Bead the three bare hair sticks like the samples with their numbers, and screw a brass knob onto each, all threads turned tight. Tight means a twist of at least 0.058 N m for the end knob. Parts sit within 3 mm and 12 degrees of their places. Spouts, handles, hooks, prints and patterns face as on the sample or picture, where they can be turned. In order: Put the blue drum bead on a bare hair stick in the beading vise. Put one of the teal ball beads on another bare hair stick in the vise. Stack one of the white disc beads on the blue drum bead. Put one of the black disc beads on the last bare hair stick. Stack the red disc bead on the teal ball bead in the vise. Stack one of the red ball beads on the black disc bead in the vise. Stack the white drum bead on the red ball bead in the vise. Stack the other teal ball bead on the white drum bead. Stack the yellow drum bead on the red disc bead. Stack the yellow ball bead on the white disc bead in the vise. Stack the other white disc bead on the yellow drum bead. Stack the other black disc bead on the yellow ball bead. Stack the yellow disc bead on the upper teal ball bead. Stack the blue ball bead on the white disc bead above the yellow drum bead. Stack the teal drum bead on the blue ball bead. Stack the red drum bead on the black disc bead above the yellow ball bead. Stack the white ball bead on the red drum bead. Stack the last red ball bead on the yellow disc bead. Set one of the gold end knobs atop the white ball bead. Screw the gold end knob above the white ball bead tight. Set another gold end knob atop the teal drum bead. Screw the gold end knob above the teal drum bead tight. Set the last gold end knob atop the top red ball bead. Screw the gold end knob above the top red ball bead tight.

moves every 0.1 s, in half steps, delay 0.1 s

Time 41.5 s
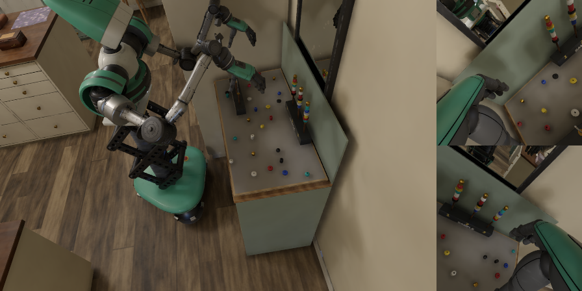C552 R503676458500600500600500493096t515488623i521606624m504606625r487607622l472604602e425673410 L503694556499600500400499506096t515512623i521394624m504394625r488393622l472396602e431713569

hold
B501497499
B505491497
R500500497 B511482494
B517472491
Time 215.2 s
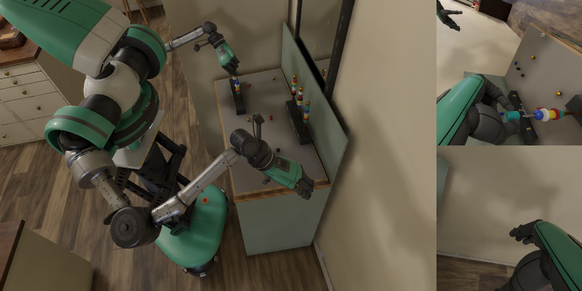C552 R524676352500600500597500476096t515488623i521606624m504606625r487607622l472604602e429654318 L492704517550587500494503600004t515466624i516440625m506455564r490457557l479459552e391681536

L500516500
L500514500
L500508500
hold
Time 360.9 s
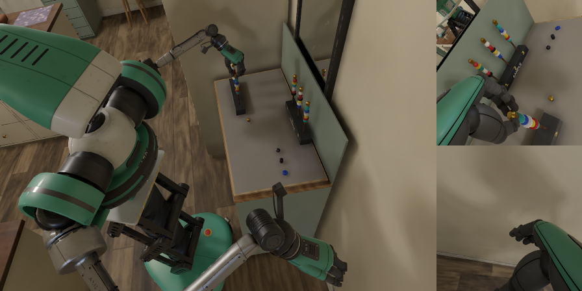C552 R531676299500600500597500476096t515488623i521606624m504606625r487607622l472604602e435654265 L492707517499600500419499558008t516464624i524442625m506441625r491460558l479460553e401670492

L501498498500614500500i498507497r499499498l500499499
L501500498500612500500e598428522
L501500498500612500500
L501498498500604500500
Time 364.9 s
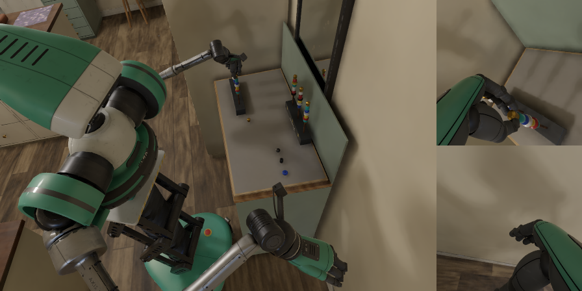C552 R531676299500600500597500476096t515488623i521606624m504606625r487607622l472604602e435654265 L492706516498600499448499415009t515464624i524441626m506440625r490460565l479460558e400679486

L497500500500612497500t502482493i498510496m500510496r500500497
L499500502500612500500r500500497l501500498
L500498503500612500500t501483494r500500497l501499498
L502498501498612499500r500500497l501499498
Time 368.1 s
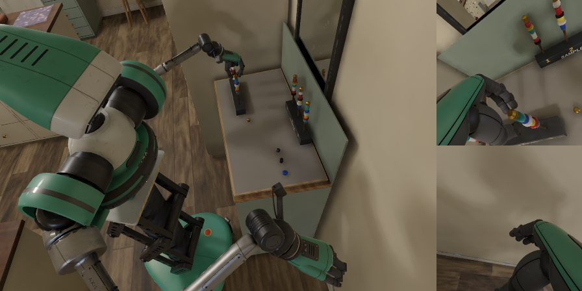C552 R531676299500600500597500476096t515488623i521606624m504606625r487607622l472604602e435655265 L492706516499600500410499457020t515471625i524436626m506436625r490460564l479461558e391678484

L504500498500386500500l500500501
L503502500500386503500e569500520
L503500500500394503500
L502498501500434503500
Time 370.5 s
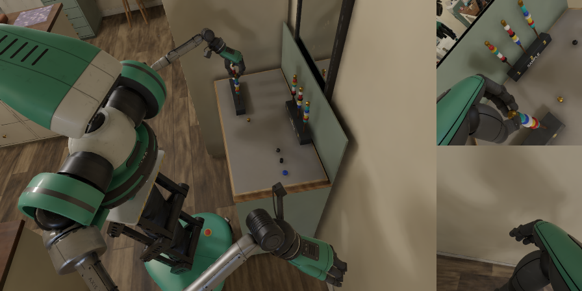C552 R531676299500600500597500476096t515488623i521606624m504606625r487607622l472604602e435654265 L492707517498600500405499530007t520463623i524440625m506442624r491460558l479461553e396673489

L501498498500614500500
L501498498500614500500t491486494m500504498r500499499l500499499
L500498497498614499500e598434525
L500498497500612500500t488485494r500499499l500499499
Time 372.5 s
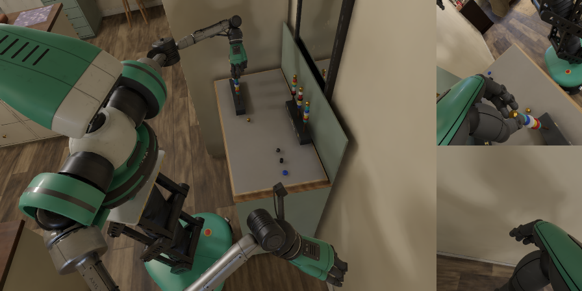C552 R531676299500600500597500476096t515488623i521606624m504606625r487607622l472604602e435654265 L493706517499600500488500599009t525465624i524438626m505443624r490457556l478458551e427654499

L496500499500396500500t499501499i500498500m500497500
L497498500500402500500i500498500m500497500
L499498502500436500500
L500498500501474498500m499500500
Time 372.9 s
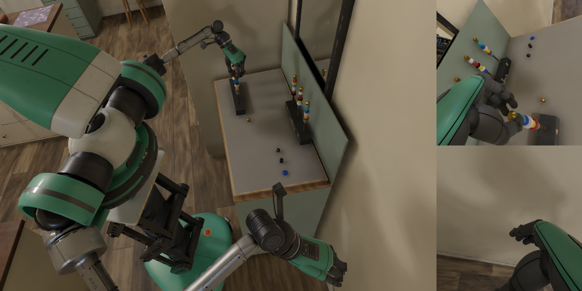C552 R531676299500600500597500476096t515488623i521606624m504606625r487607622l472604602e435654265 L492706516499600500427499568014t524466623i524435626m505439624r490457556l478458551e408667495

Lm500501500
Lt496502501i500501500m501499501r500502503l500501501
L499500502500502500500t491502502i499503500r500503510l501503509
Lt492500501i499505500m501502501
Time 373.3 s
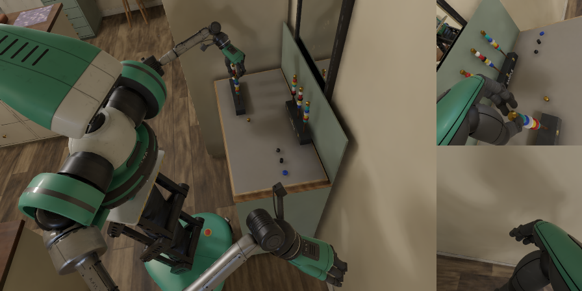C552 R531676299500600500597500476096t515488623i521606624m504606625r487607622l472604602e435654265 L492706517499600500423499564015t522467623i524435625m505439624r490458557l478459551e405669493

L500498500500502500500t495498501i499505500
L501498498500504500500t499496500i500505500m501504500
L500500500500504500500t500498500i500501500m500499500
L500500500500504500500t501488496i499506498m500505498r500499499l500500499
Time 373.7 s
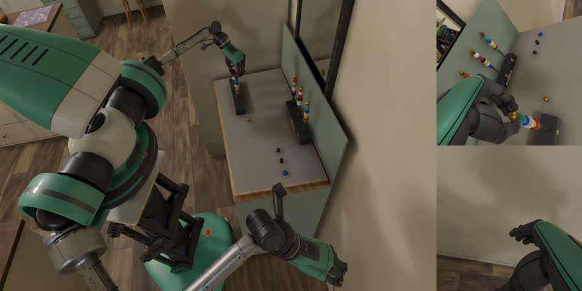C552 R531676299500600500597500476096t515488623i521606624m504606625r487607622l472604602e435654265 L492706517499600500425499566012t515467625i524440626m506440625r490460566l479461559e406669494

L500500500500510500500t502476490i498511495m499511494r500500497l500500497
L500500500500542500500t503472487i498514494m499514493l501500497
L500500500500580500500t502479491i498511496m499510495r500500497e566454523
L503498500499598502500t501480492r500500497l501499497
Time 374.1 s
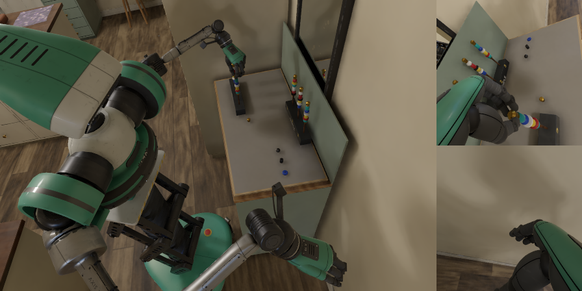C552 R530676299500600500597500476096t515488623i521606624m504606625r487607622l472604602e435654265 L492707517499600500441499580007t517464624i524442625m505442624r491460563l479461557e409667495

L503498500499600502500t500477490i497512495m500510495
L501498498500600500500t497476489i497514494r500500497
L500498497500594500500t494479491i498513495m501505498r500500497l500500498
L498496499500560500500t491477490i498515494m501505498l500500498
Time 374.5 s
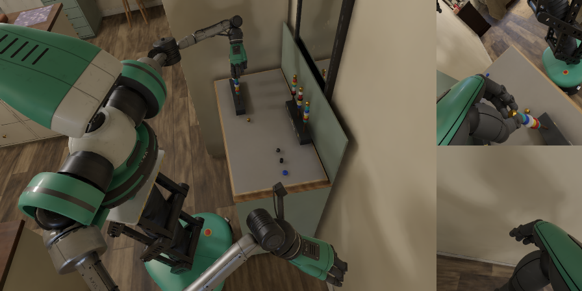C552 R531676299500600500597500476096t515488623i521606624m504606625r487607622l472604602e435654265 L493707517499600500510500600004t524462623i523440625m505446623r491460560l479460554e428654498

L497496500t490475488i497518493m501505498r499499498
Lt489474487m500506496l500499499
Lt488475487r499499499l500499499
Lt487475487i497519492r500499499l500499499
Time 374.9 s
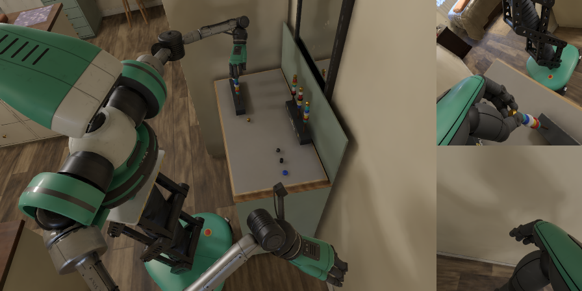C552 R531676299500600500597500476096t515488623i521606624m504606625r487607622l472604602e435654265 L493707517499600500527501596002t525460623i523440625m505447623r490459558l479460552e434648498

Lm501506497r500499499
L498496499500502500500t495488495i498510496m500503498
Lt501500500i499500500m500501500r500501501
Lt500501500i499499500m500499500r500501501l500500501
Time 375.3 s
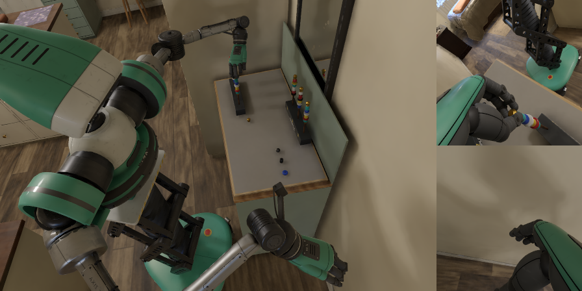C552 R531676299500600500597500476096t515488623i521606624m504606625r487607622l472604602e435654265 L493707517499600500528501596003t525460622i524439625m505447623r490458557l478459551e434648498

Lt499502500i500499500m500498500
L498498499501498498500t498502500i500499500m500497500
L498498499501500498500t498502500i499498500m500496500
L496488499t495511501i499492500m500488501r500500502l501501502
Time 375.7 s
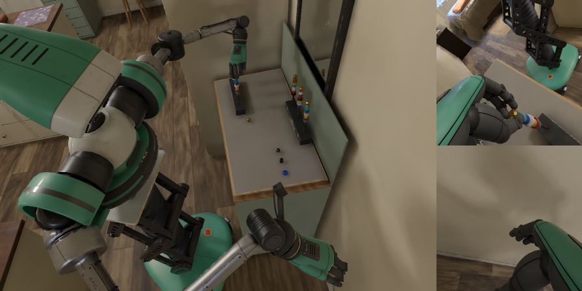C552 R531676299500600500597500476096t515488623i521606624m504606625r487607622l472604602e435654265 L493706517499600500528500596008t526463623i524437626m505445623r490459558l478459552e434648498

L497466500t491513501i500494499m501485501l501502503
L501456496500492500500t492510501i501497499m502488501r500499504l500501502
L504462488501484498500t495504501i501500500m501496501r500500504l501502503e482510503
L505474484503474497500t497500500
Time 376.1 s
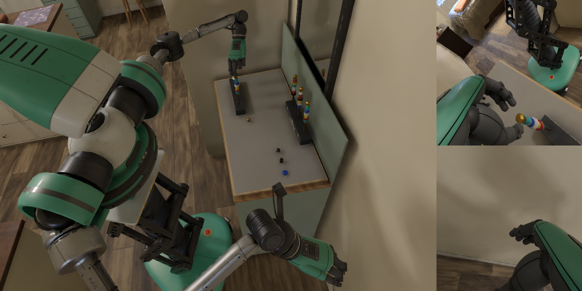C552 R531676299500600500597500476096t515488623i521606624m504606625r487607622l472604602e435654265 L493699516500600500525500597030t517475624i524431625m506430624r490459561l478460555e433649498

L506484479501468496500m500502501r500500502l501501503
L509490479501464496500t499500500r500500502
L508496478501464496500r500500502
L509498476502464494500r500500502l500500501
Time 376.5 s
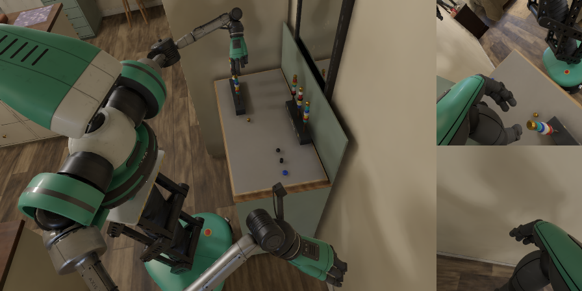C552 R531676299500600500597500476096t515488623i521606624m504606625r487607622l472604602e435654265 L495696512502600502501498600029t515475624i524431626m506431625r490459564l479462558e426655498

L509498476502464494500l500499501
L509498476501464496500
L509498476501462496500l500499501
L509498476501462493500e463526491
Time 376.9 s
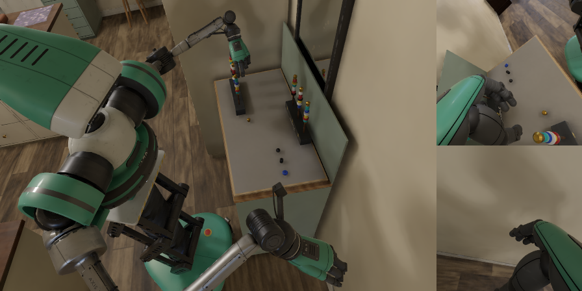C552 R531676299500600500597500476096t515488623i521606624m504606625r487607622l472604602e435654265 L497696507505600505474497597029t515475624i524431626m506432625r490459566l479461559e419662497

L509500476501464493500
L508504478501464496500
L509508476501464496500
L510514478502464494500
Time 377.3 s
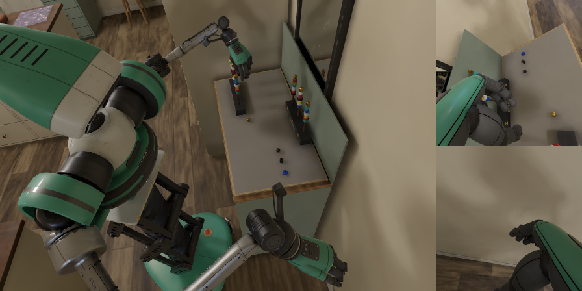C552 R531676299500600500597500476096t515488623i521606624m504606625r487607622l472604602e435654265 L499697502507599508449497586029t515475624i524431626m506432625r490459566l479461560e412668495

L509520476502464494500
L509528476502464494500
L509538476502466494500
L509556479501468496500
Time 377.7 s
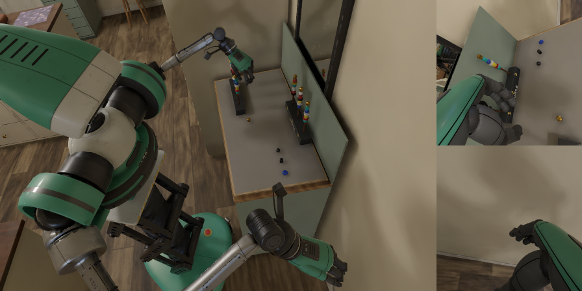C552 R531676299500600500597500476096t515488623i521606624m504606625r487607622l472604602e435654265 L501702498508599512428498569029t515475624i524431626m506432625r490459566l479461560e406674491

L507576482501472496500
L504594485501480496500e473524476
L502602491501490498500
L500606497500496500500
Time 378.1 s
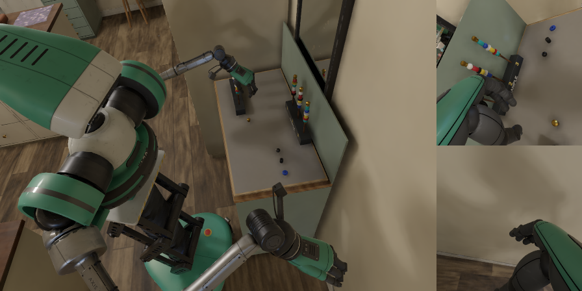C552 R531676299500600500597500476096t515488623i521606624m504606625r487607622l472604602e435654265 L502719494508599514416499555029t515475624i524431626m506432625r490459566l479461560e400680486

L500606500
L500604500
L500602500
L498588499
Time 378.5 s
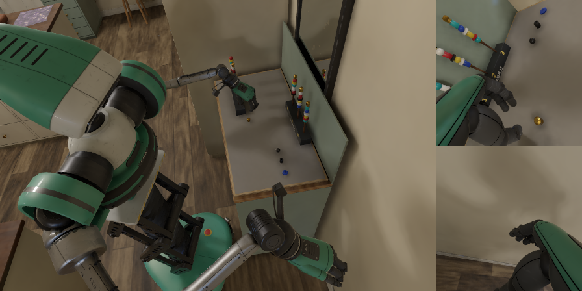C552 R531676299500600500597500476096t515488623i521606624m504606625r487607622l472604602e435654265 L502742494508599514416499554029t515475624i524431626m506432625r490459566l479461560e400685481

L498566499
L498540499
L500516500
hold
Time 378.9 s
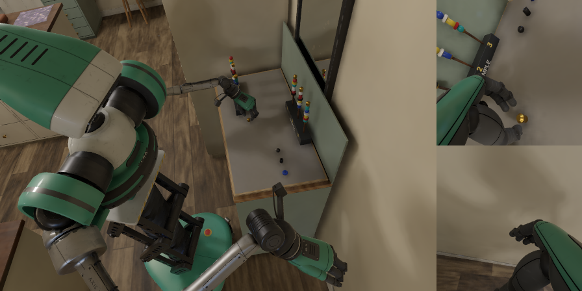C552 R531676299500600500597500476096t515488623i521606624m504606625r487607622l472604602e435654265 L502754494508599514416499554029t515475624i524431626m506432625r490459566l479461560e402689478

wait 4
L499498502
hold
L500498500
hold
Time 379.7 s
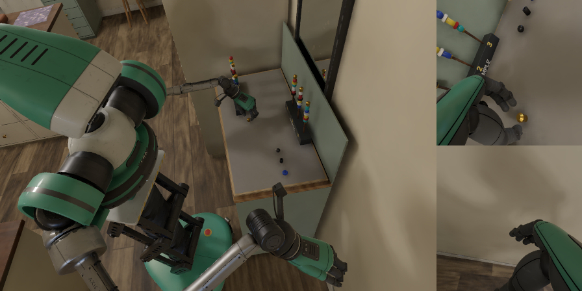C552 R531676299500600500597500476096t515488623i521606624m504606625r487607622l472604602e435654265 L502754494508599514416499554029t515475624i524431626m506432625r490459566l479461560e402689478

hold
L500508500
L501518498
L501522498
L500518500
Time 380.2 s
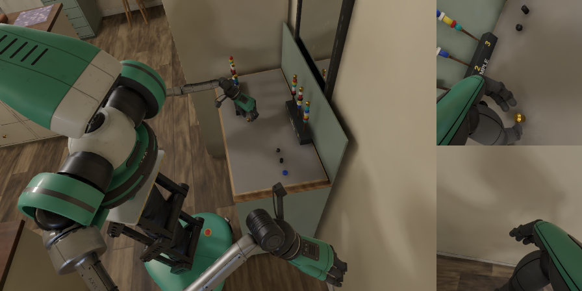C552 R531676299500600500597500476096t515488623i521606624m504606625r487607622l472604602e435654265 L502757494508599514416499554029t515475624i524431626m506432625r490459566l479461560e403689478

L499514502
L498510499
L498506499
L500502500
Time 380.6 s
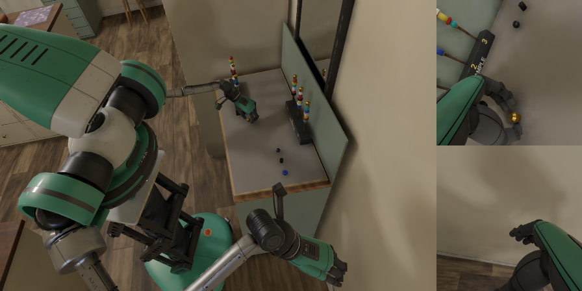C552 R531676299500600500597500476096t515488623i521606624m504606625r487607622l472604602e435654265 L502760494508599514416499554029t515475624i524431626m506432625r490459566l479461560e404690477

hold
hold
L500500500500500497500t500495500i500506500m500505500
L500500500500498497500
L500500500500500500500i500506500m500505500
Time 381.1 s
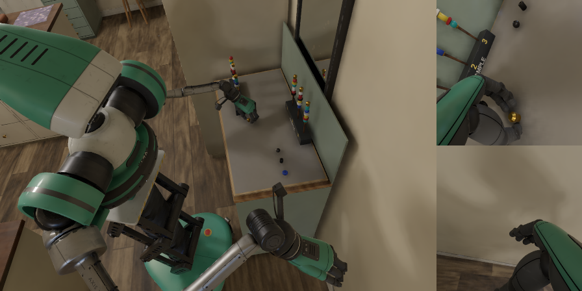C552 R531676299500600500597500476096t515488623i521606624m504606625r487607622l472604602e435654265 L502760494509599514416500554024t515473624i524434626m506434626r490459566l479461560e404690477

Lt500496500i500506500m500505500
Lt500496500i500506500m500505500
Lt500496500i500506500m500505500
Lt500496500i500506500m500506500
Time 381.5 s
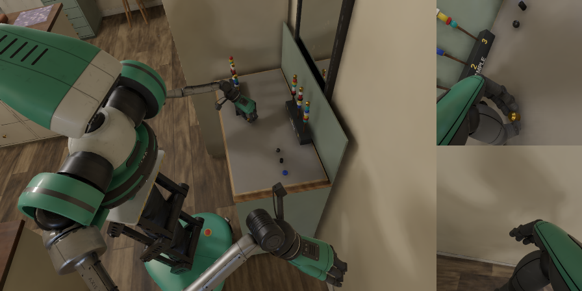C552 R531676299500600500597500476096t515488623i521606624m504606625r487607622l472604602e435654265 L502760494509599514416499554013t515468624i524441626m506440626r490459566l479461560e404690477

L500496500500502500500t500501500i499501500m500506500
L500480500t500494498i499503498m500502498
L500460500500500500500t501488496i499505498m500503497r500500497l500500498
L498432499t501487496
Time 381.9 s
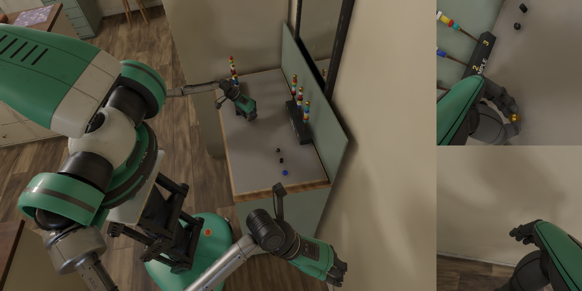C552 R531676299500600500597500476096t515488623i521606624m504606625r487607622l472604602e435654265 L502757494509599514416500555011t515469625i524444625m506443626r490459566l479461560e403690477

L499410502t501489497r500500497l501500497
L499396502i498506498m500505498r500500497
L500392500t501488497m500506498l501499498
L500392500t501487496i498507497m500507497r500500497l500500498
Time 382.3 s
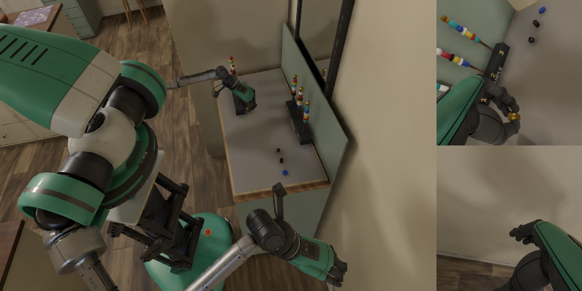C552 R531676299500600500597500476096t515488623i521606624m504606625r487607622l472604602e435654265 L502738494509599514416500555009t515467624i524443626m506442625r490459562l479461556e400685481

L499392502t501486496i498508497r500500497l500500498
L497394507l500500498
L497394516m499507497r500499497l500499498
L492404535l500499498
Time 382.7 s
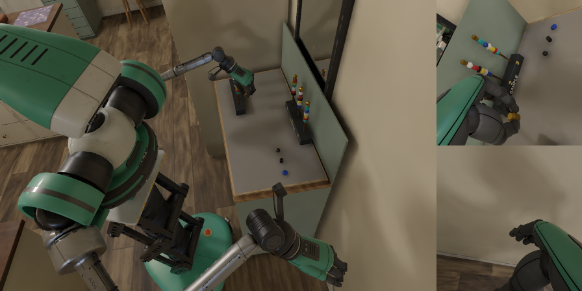C552 R531676299500600500597500476096t515488623i521606624m504606625r487607622l472604602e435654265 L502714495509599514416500555009t515467624i524444626m507442625r490460559l479460554e399680485

L489414555
L484436577
L482456593r499499499l500499499e515474520
L478476601e513476518
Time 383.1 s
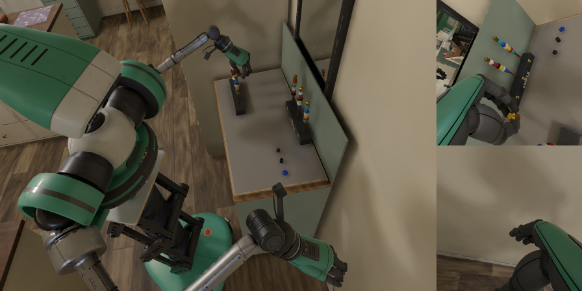C552 R531676299500600500597500476096t515488623i521606624m504606625r487607622l472604602e435654265 L499698508509599514416500555009t515467624i524444626m506442625r490459557l479459552e402675489

L477490605e517478517
L477496608e523476516
L479498606
L477502605
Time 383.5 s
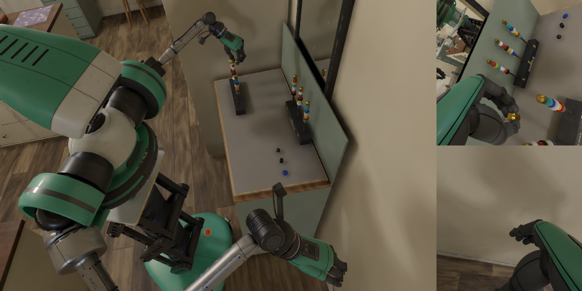C552 R531676299500600500597500476096t515488623i521606624m504606625r487607622l472604602e435654265 L494696530509599513416500555009t515467624i524444626m506442625r490458556l478458551e406670493

L477504605
L478510603
L480516595
L486524571
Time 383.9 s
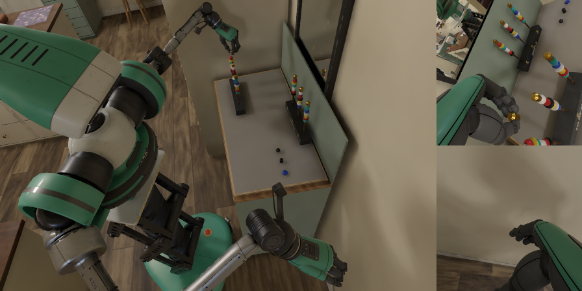C552 R531676299500600500597500476096t515488623i521606624m504606625r487607622l472604602e435654265 L489697552509599513416501555009t515467624i524444626m506442625r490458556l478458551e416662497

L492528545
L495518522
hold
hold
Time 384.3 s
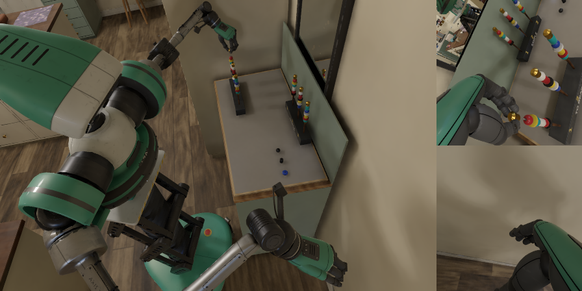C552 R531676299500600500597500476096t515488623i521606624m504606625r487607622l472604602e435654265 L487702561509599513416500555009t515467624i524444626m506442625r490458556l478458551e424655499

hold
L497510500
L497518500497498500500
L500518500
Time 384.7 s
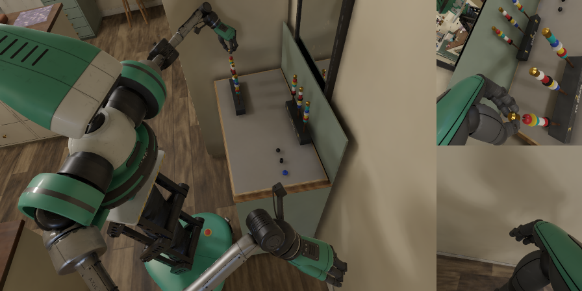C552 R531676299500600500597500476096t515488623i521606624m504606625r487607622l472604602e435654265 L487703560509599514416500555009t515467624i524444626m506442625r490458556l478458551e424656499

L500514500
L500510500
L498508499
L500506500
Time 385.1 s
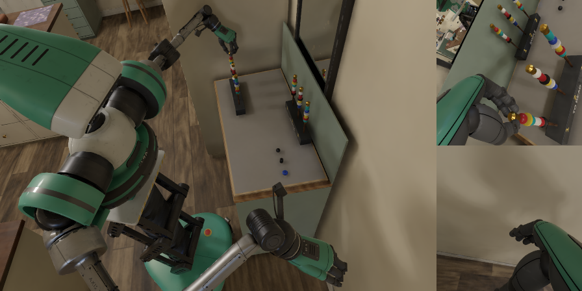C552 R531676299500600500597500476096t515488623i521606624m504606625r487607622l472604602e435654265 L487706561509599513416500554009t515467624i524444626m506442625r490458556l478458551e425656498

L500506500
hold
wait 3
L498502499
hold
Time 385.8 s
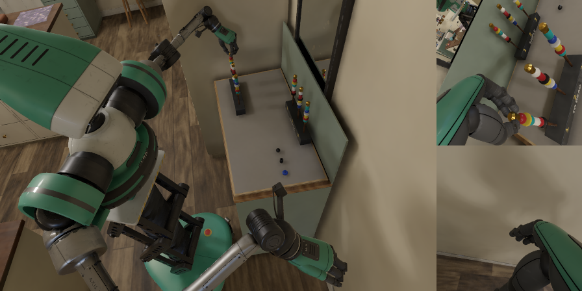C552 R531676299500600500597500476096t515488623i521606624m504606625r487607622l472604602e435654265 L487707560509599513416500554009t515467624i524444626m506442625r490458556l478458551e425657498

hold
Lt502490497i499505498m500505498r500499500
Lt501496499i500502499m500502499
Lt500501500i500499500m500499500r500501500
Lt500501500i500499500m500499500r500501500
L499500502495492503500t500502500i500498500m500498500
L499500502491480505500t500502500i500497500m500498500
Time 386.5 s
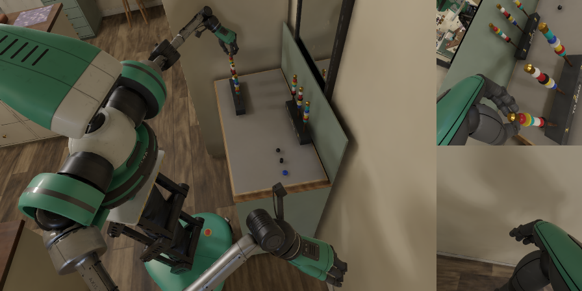C552 R531676299500600500597500476096t515488623i521606624m504606625r487607622l472604602e435654265 L487707560508599512416500553012t514469624i524442626m506441626r490458556l478458551e425657498

L500498503487472507500t500505500i500492500m500494500r500500501l500501501
L500498503487470507500i500492500m500493499r500502503l500502504
L502498504487472507500t501502500m500494499r500501506l500501503
L500498503489476507500i500498500m500498500l501502503
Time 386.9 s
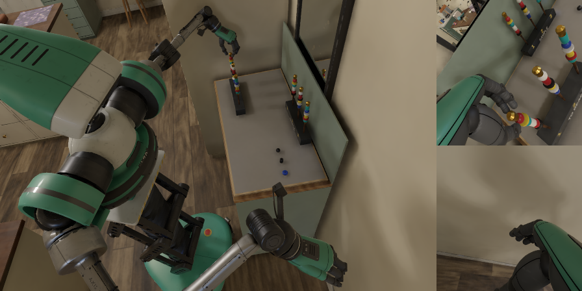C552 R531676299500600500597500476096t515488623i521606624m504606625r487607622l472604602e435654265 L487707561502600504407500536024t514473624i524435625m506434625r490460558l478460554e425657498

L502498501495486503500r500500503l501501504
Lr500500502l501501504
Lm500501500r500500502l500499503
L500498500500500500500r500500502l500500502
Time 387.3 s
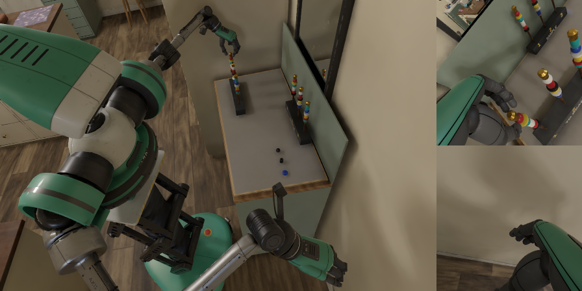C552 R531676299500600500597500476096t515488623i521606624m504606625r487607622l472604602e435654265 L487707561499600500404499527025t515473624i524434626m506433625r490460563l479461558e426656498

L500500500500494500500t500498500i500503500m500503500r500500503
L500500500500472500500t500497499i500502499m500501499r500500502e453522498
L498500499500446500500t500491498i499505499m500504499r500500499l501499498
L497498497500432500500t500499500i500501500m500501500r500500501l501500500
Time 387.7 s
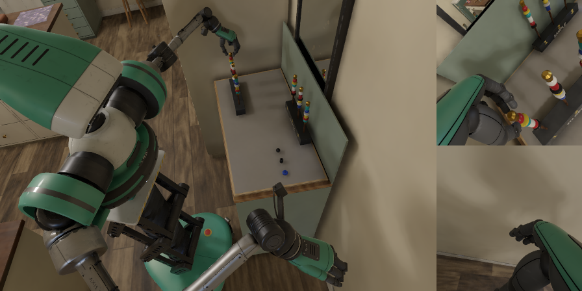C552 R531676299500600500597500476096t515488623i521606624m504606625r487607622l472604602e435654265 L487707561498600500401498514020t515470624i524436625m506435625r490460566l478461560e422659498

L498498499500418500500t500495499i499503500m500503500r500500499l500500499e434552477
L501498498500402500500t500504502i500499501m500499501r500500501l500500501e455562469
L504498498501394498500t500503501i500499500
L503498500501392498500
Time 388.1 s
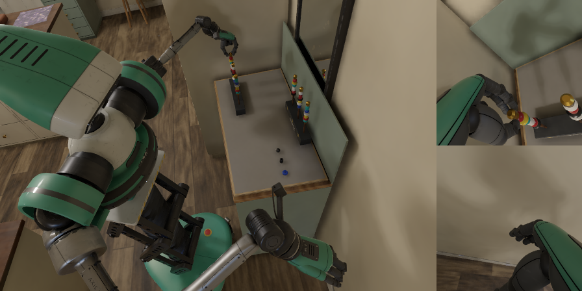C552 R531676299500600500597500476096t515488623i521606624m504606625r487607622l472604602e435655265 L486707561498600500413498451017t515468624i523437626m506437625r490460565l479461559e408670493

L501500498500392500500t500501500
L503498500500390500500
L504498501500388500500
L504500501499386502500
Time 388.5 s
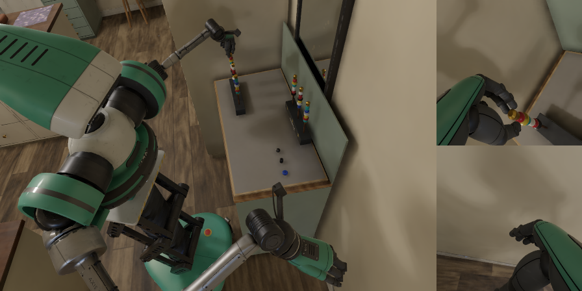C552 R531676299500600500597500476096t515488623i521606624m504606625r487607622l472604602e435654265 L487707560500600500474500403019t515470624i524436625m506436626r490460566l479461559e408673491

L503500500499386502500
L502498501500386503500
L499496502500402503500
L497494503500428503500
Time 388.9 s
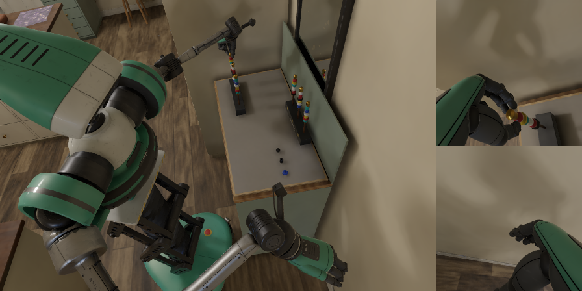C552 R531676299500600500597500476096t515488623i521606624m504606625r487607622l472604602e435654265 L488707560500600500553500415019t515470624i524436625m506436626r490460566l479461559e426669494

L497496500499448502500
L497498500499454502500e554460497
L500500500499456502500
L499496502500468500500
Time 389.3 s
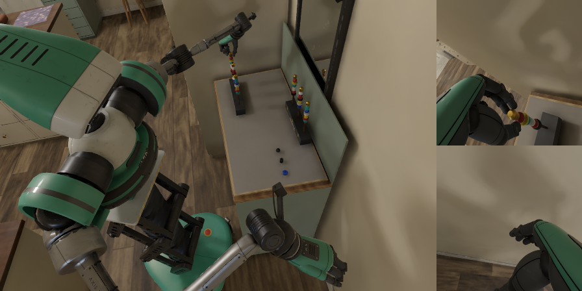C552 R531676299500600500597500476096t515488623i521606624m504606625r487607622l472604602e435654265 L488707561499600500582501442019t515470624i524436625m506436626r490460566l479461559e440661493

L500498500500486500500e517486495
hold
hold
L500498500500502500500t500499500m500502500
